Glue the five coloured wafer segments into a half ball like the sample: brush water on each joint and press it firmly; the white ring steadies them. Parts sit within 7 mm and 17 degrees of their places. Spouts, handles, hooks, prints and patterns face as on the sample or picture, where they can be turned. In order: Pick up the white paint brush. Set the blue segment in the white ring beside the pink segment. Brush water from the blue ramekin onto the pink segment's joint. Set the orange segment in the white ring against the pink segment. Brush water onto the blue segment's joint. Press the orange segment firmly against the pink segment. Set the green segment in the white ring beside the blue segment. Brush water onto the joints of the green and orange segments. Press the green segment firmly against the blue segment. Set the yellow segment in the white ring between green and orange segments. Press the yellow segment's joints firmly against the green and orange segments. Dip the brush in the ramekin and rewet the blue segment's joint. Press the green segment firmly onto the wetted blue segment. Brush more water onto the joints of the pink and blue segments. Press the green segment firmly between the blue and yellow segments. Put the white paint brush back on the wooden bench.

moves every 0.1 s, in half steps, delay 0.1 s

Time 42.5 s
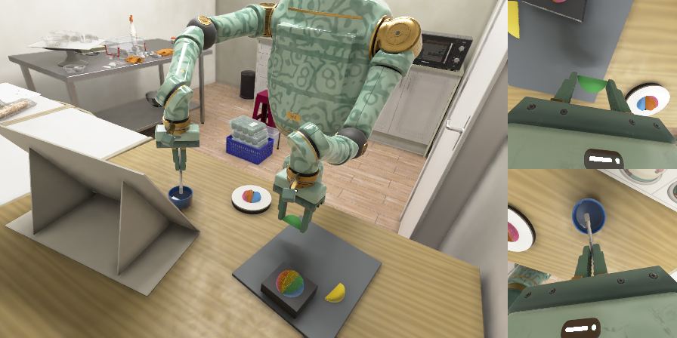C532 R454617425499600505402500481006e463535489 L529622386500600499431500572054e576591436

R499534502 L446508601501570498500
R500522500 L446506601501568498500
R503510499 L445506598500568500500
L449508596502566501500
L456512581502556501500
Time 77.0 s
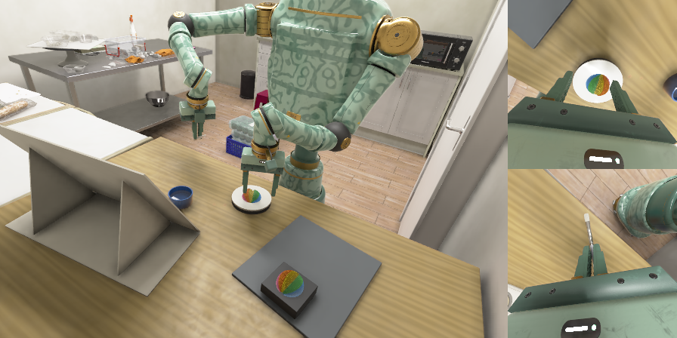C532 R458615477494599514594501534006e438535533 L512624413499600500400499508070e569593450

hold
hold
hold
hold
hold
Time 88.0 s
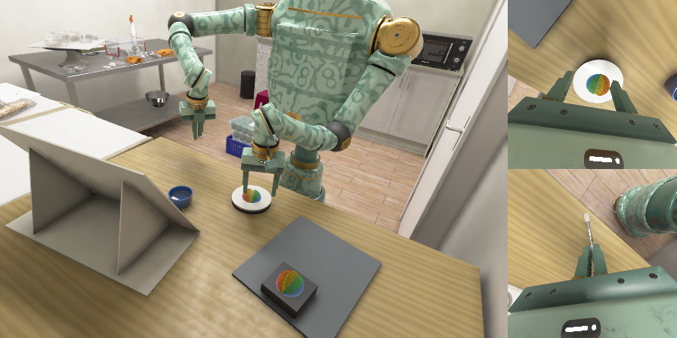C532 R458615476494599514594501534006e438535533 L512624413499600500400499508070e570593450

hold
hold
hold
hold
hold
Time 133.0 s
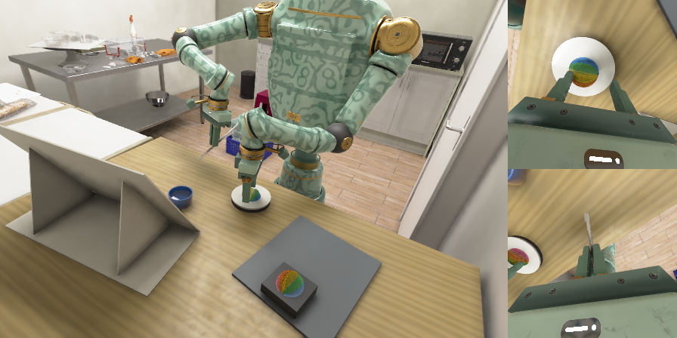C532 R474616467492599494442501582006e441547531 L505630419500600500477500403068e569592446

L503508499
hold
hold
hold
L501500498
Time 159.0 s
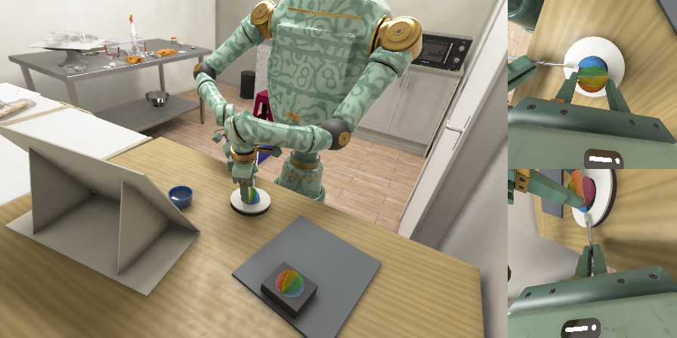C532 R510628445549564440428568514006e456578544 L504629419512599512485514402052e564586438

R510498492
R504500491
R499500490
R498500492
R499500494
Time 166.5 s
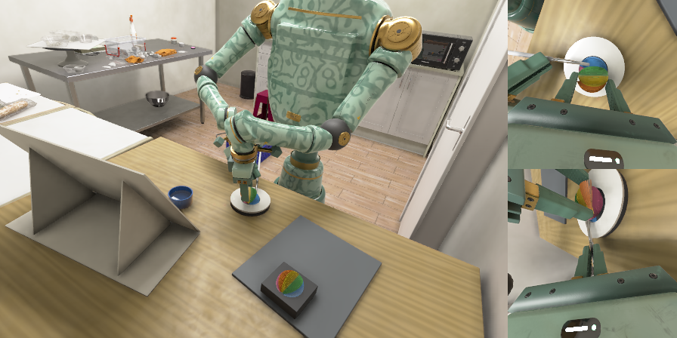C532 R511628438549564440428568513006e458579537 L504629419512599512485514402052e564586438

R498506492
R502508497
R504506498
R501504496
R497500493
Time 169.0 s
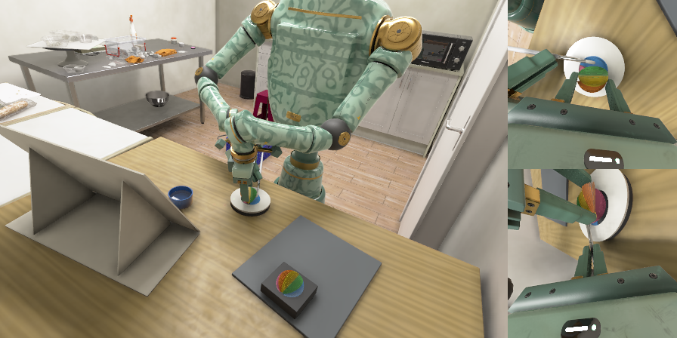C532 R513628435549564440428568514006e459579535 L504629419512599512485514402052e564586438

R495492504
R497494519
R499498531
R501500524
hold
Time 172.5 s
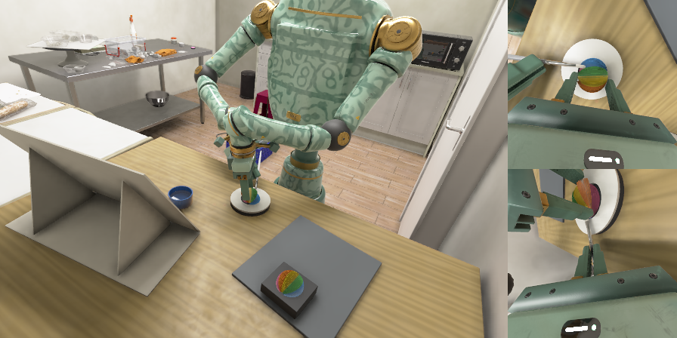C532 R511629440549564440428568514006e458579539 L505630420516599496485498401052e565587440

R493502503
hold
R496500502
hold
hold
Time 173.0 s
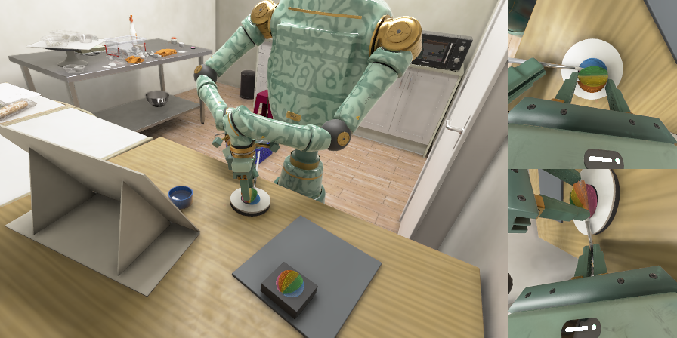C532 R510629441549564440428568514006e457579540 L505630420516599496485498401052e565587440

hold
hold
hold
hold
R502498504
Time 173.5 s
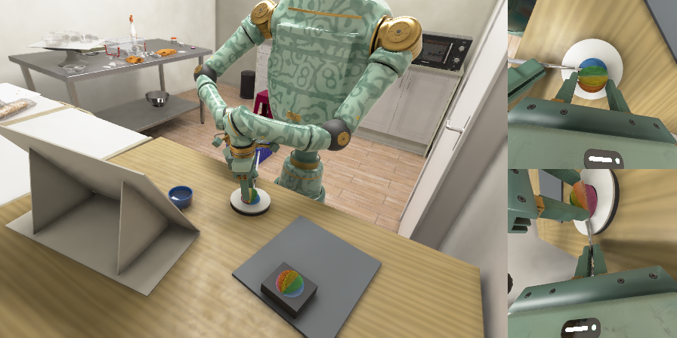C532 R510629441549564440428568514006e457578540 L505630420516599496485498401052e565587440

R503498509500498500500
R503496517
R505494522
R504494527501500503500
R499492528503502507500 L501500503500502500500
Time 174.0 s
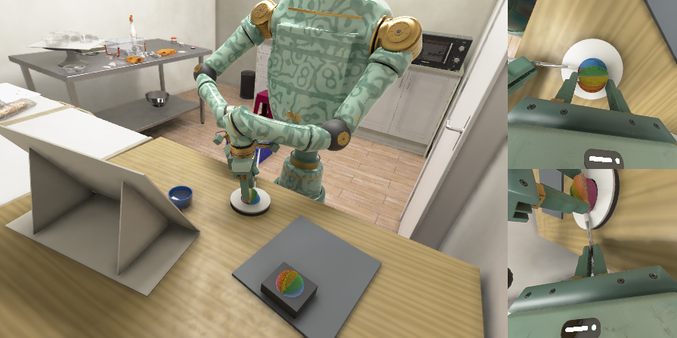C532 R510628445548564440427568514006e456578544 L505630420516599496485498401052e565587440

R484486528508502513500 L502500501498504499500
R470482528513504520500 L502500501497504501500
R461480527519506526500 L500500500497506501500
R455480528522510529500 L502502501498506499500
R448480528523518527500 L502502501497506498500
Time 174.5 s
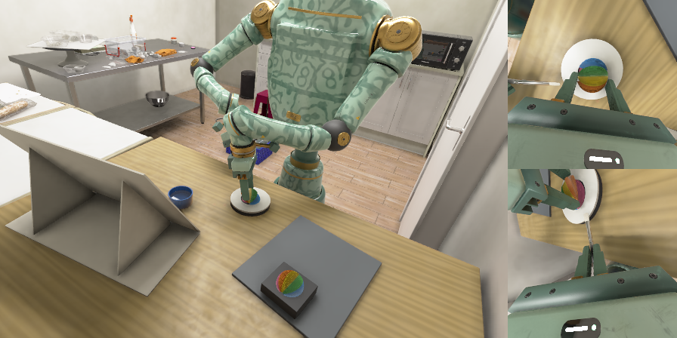C532 R504625452535577446418553523006e453574546 L505630420516599493481496402052e565587440

R442482527527524525500 L502500501496508499500
R439482527529530521500e476464475 L502500501497508501500
R439484527533534519500 L502502501498506499500
R440484530535538516500 L502502501498506499500
R440484530536538511500 L500500500498506499500
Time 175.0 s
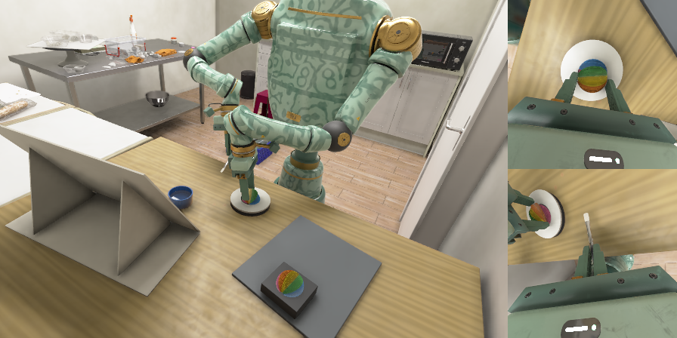C532 R486620460504594466422524558006e446564540 L505631420516598490474494404052e566588440

R443484529537538510500e481452464
R447484530535536509500e482448462 L502500501497502501500
R459486523528530504500e487462472
R475490517519520500500 L502500501500500500500
R487494508509510501500
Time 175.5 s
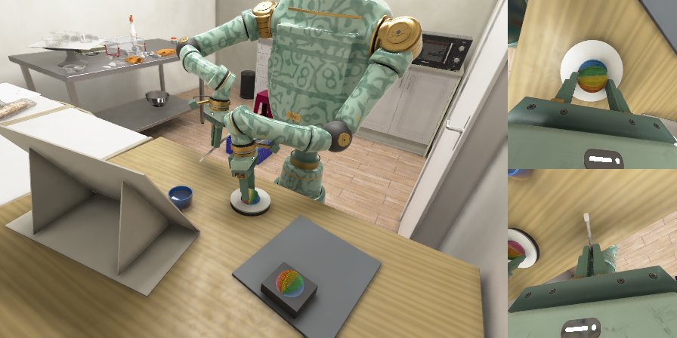C532 R475616466493599491440503580006e443555534 L505631420516598488472493404052e566588441

R496498502
L500498500
hold
hold
hold
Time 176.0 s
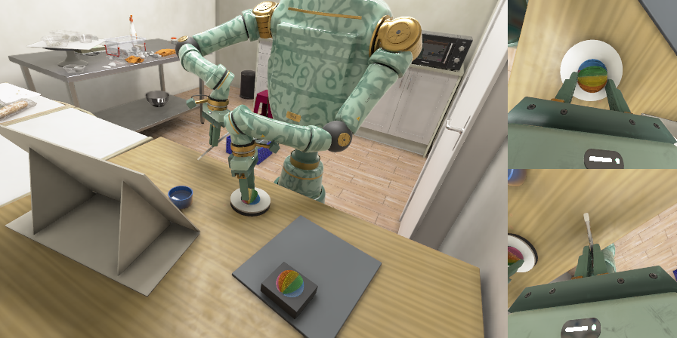C532 R474616467492599494442500582006e442554533 L505631420516598488472493404052e566588440

L502500501500502500500
L502500501500506500500
L503500499500510500500
L503498499500514500500
L502500501498516499500
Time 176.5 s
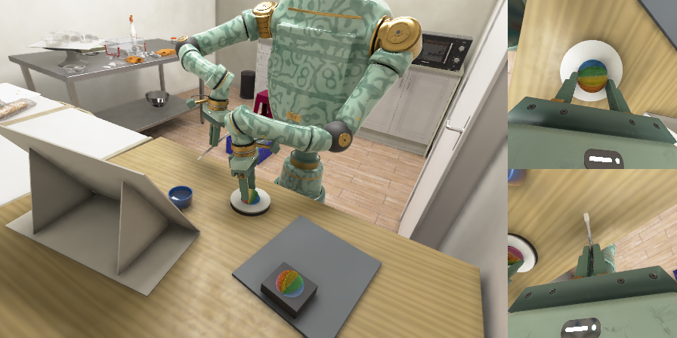C532 R474616467492599494442500582006e442554533 L505631420515598488467493406052e567588440

L502502501497518501500
L502502501497518501500
L503500499497516501500
L503502499497514501500
L502502501496510502500
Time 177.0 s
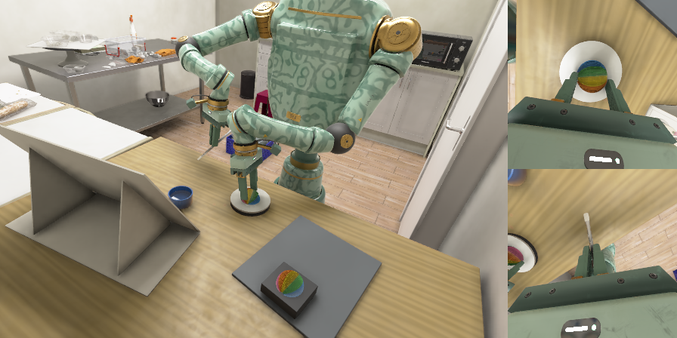C532 R474616467492599494442500582006e442554533 L506631420512598483452491413052e569590440

L500502500496506502500
L500502500497502501500
L500502500497500501500
hold
hold
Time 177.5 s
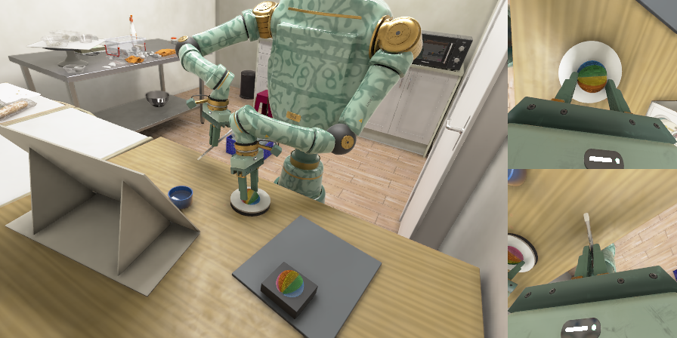C532 R474616467492599494442500582006e442554533 L506632420511597480450488414052e570590441

hold
hold
L502500501500500500515
hold
hold
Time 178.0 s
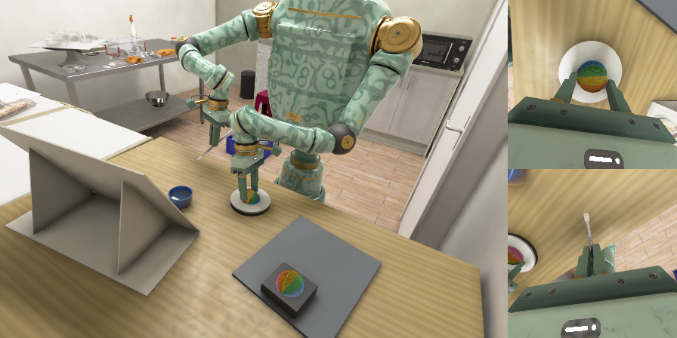C532 R474616467492599494442500582006e442554533 L506632420511597480450488414067e570591441

hold
hold
hold
hold
L500498500
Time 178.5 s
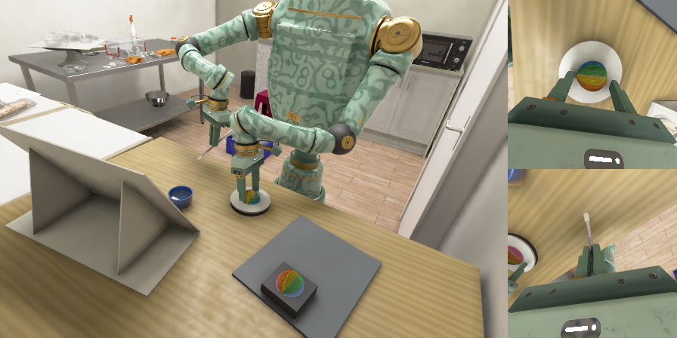C532 R474616467492599494442500582006e442554533 L506632420511597480450488414067e570591441

hold
hold
hold
L500494500510498514500
L499486497523494527497e531518508
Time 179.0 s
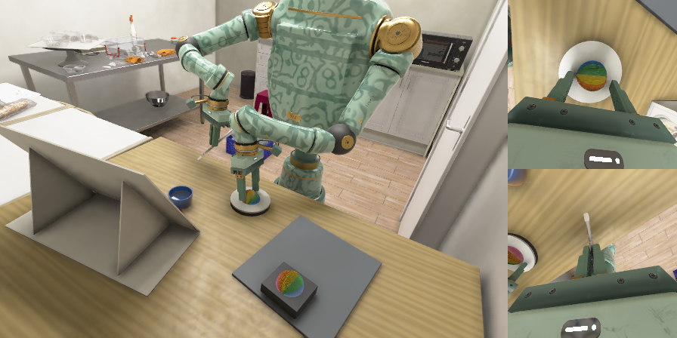C532 R474616467492599494442500582006e442554533 L506632420510598481450488414067e570591441

L506484494531492537500e541522515
L509484494534492539497e541524525
L513492494533494538500e531524540
L513500494529494533497e518522550
L509504497516496520500e506512538
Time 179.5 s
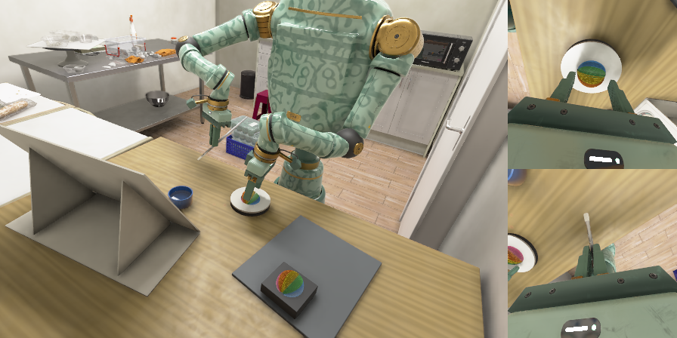C532 R474616467492599494442500582006e443554533 L508628418477597508458498409058e579596447

L503506499506498506497
L500504500500500500500
L499502502500500500497
hold
L502500501500500500497
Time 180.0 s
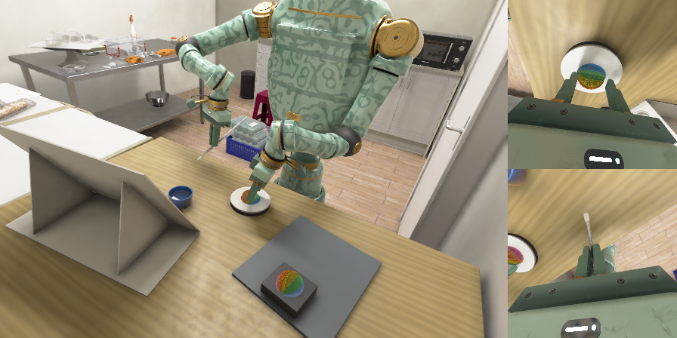C532 R474616467492599494442500582006e443554533 L508629418471595512460500408052e579598452

hold
L502500501500500500497
L500500500
L500500500500500500497
hold
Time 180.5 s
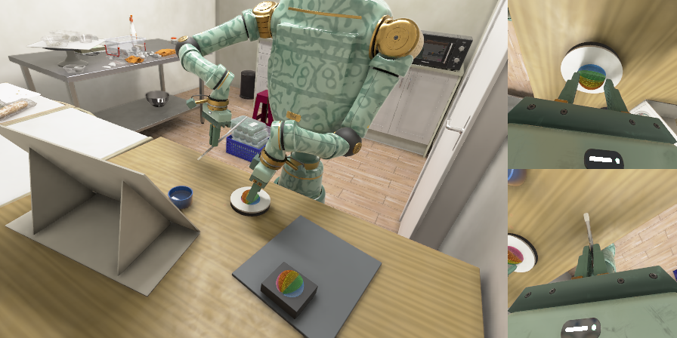C532 R474616467492599494442500582006e443554533 L508630418471595513460500408043e579598452

L500498500498500499497
hold
L502498501500500500494
L502500501
hold
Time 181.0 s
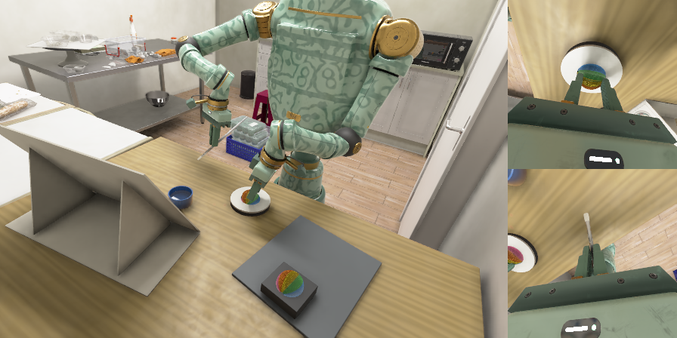C532 R474616467492599494442500582006e443554533 L508630418472595512460500408034e579598452

hold
L502500501
L502502501
hold
L501504498
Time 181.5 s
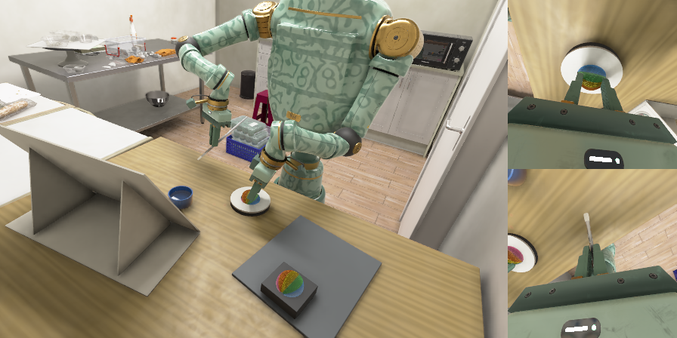C532 R474616467492599494442500582006e443554533 L508630418472595512460500408034e579598452

L501504498
hold
hold
hold
L503502499
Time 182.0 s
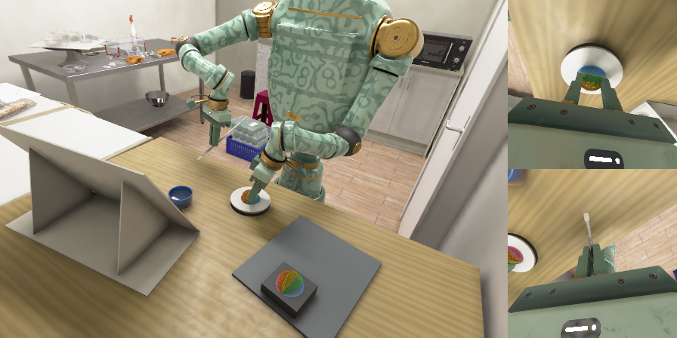C532 R474616467492599494442500582006e443554533 L509630418472595513460500408034e579598452

hold
hold
L504504498
L507506497e498502511
hold
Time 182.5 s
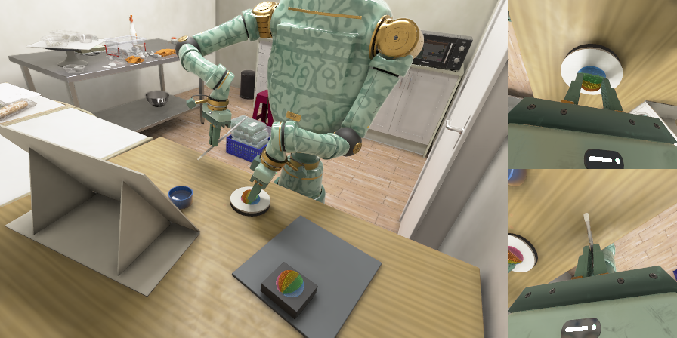C532 R474616467492599494442500582006e443554533 L509630418471595513460500409034e579598453

hold
hold
hold
hold
hold
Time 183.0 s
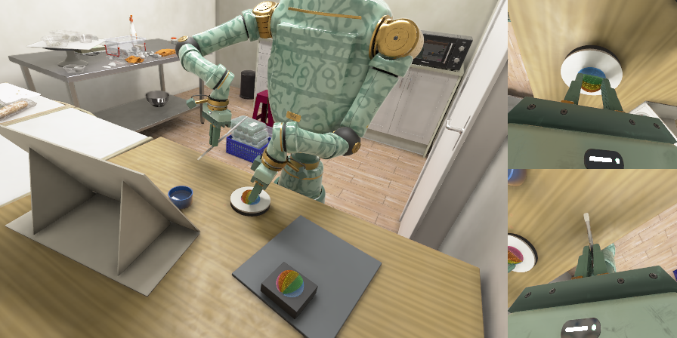C532 R474616467492599494442500582006e442554533 L509631418471595512460500409034e579598454

hold
hold
hold
hold
hold
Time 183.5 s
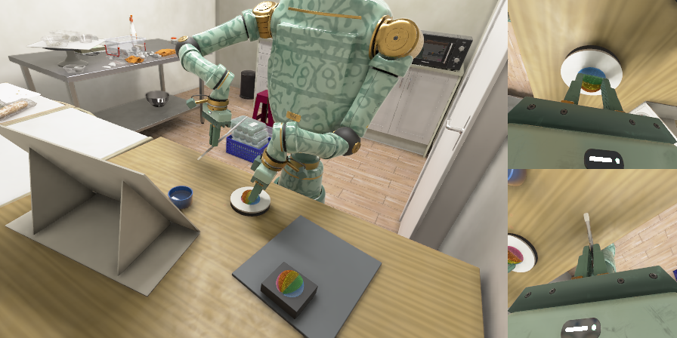C532 R474616467492599494442500582006e442554533 L509631418471595512460500409034e579598454

hold
hold
hold
hold
L503506499
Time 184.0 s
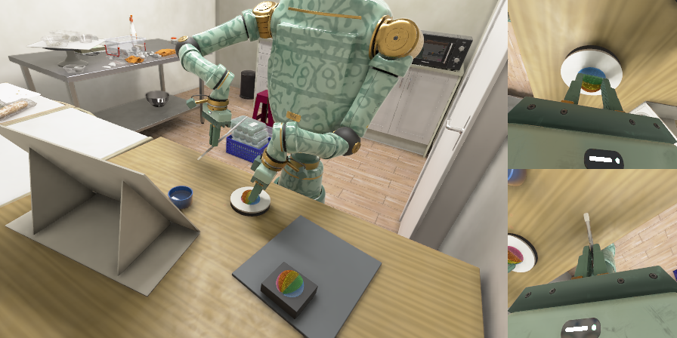C532 R474616467492599494442500582006e442554533 L509631418471595512460500409034e579598454

hold
L504506498
L504508498
hold
hold
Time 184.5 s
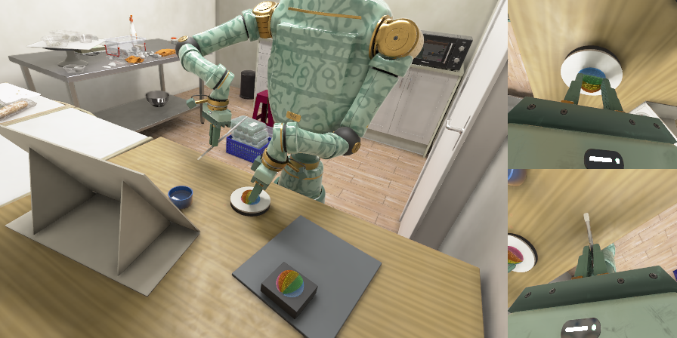C532 R474616467492599494442500582006e442554533 L509631418471595512460500409034e579598454

hold
hold
hold
hold
hold
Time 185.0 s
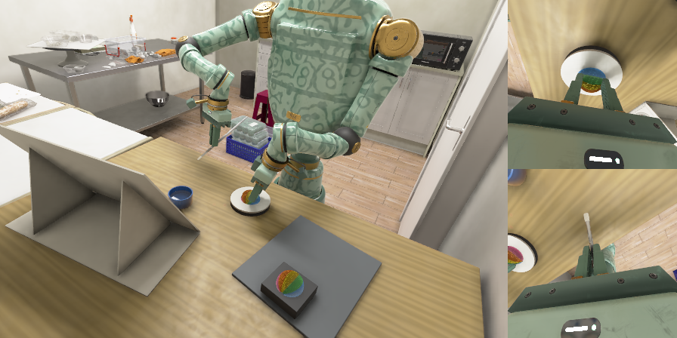C532 R474616467492599494442500582006e442554533 L509631418471595513460500409034e579598454

hold
hold
hold
hold
L504504498
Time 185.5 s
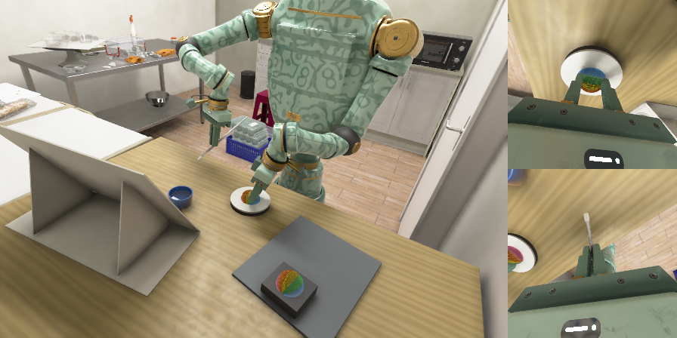C532 R474616467492599494442500582006e442554533 L509631418471595513460500409034e579598454

L504500498
L503494499
L503488499
L500478500
L500474500
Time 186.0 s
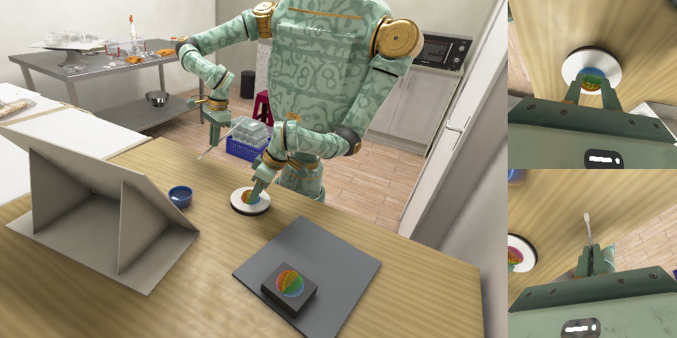C532 R474616467492599494442500582006e442554533 L510629418472595512460500408034e580598453

hold
L502494501
hold
hold
L509508494
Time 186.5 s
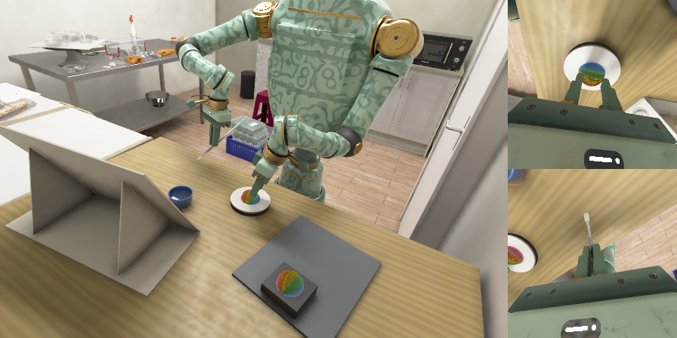C532 R474616467492599494442500582006e442554533 L510626418472595512460500409034e580598451

L517516489
L518522490
L512522496
L506516499e494502520
L502512501e490500520
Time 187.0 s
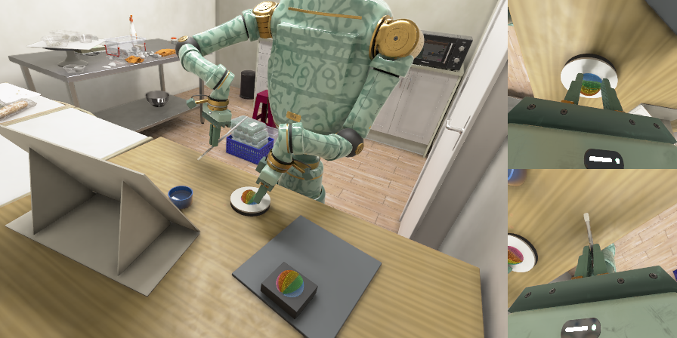C532 R474616467492599494442500582006e442554533 L513631416472595512460500409034e581599453

L499506502e492498512
Le495498504
hold
hold
hold
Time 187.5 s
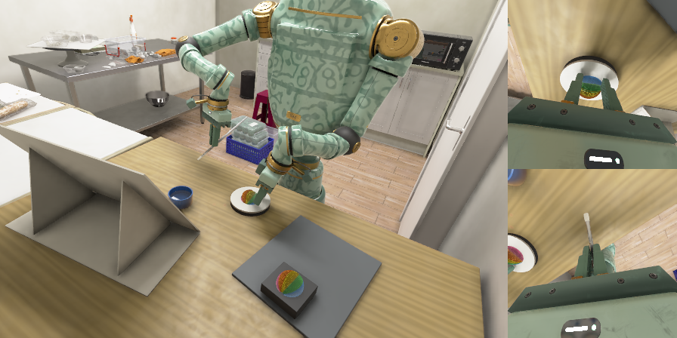C532 R474616467492599494442500582006e443554533 L513632416472595512460500409034e580599456

L499500502
L496500502
L496498502
hold
L499500502
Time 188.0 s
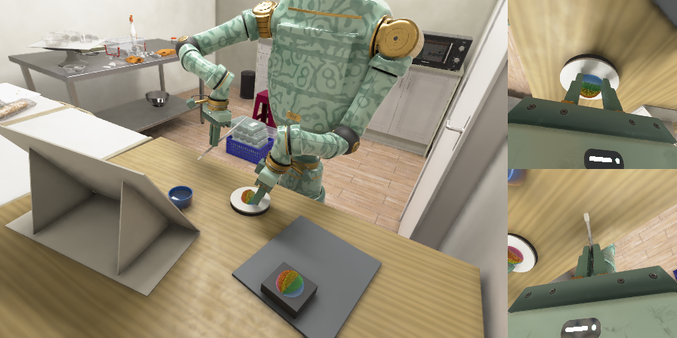C532 R474616467492599494442500582006e443554533 L512632416472595512460500408034e579598456

hold
hold
hold
L504496498
L507492497
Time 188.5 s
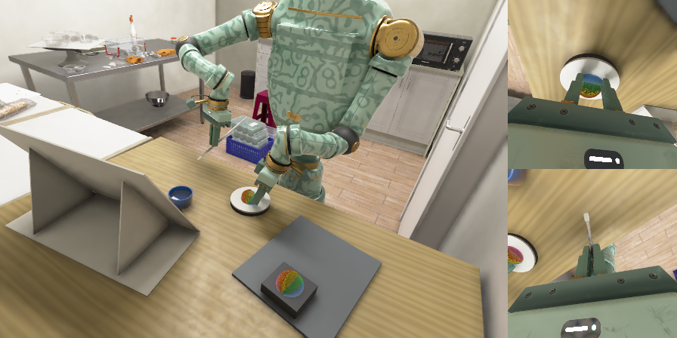C532 R474616467492599494442500582006e443554533 L512632417472595512460500408034e579598456

L513482494
L520474491
L525470490
L525468490
L520476491
